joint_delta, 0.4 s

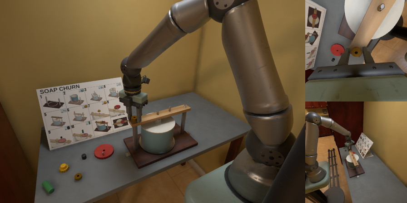R joints -34 22 -5 109 2 50 86, 451 227 999, 0 -2 -100, -85 -52 1, 38. Torso joints 540. Camera -114 441 1401, 78 -41 -47, -46 -89 1

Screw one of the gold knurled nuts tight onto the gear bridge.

R586500603500451501035500
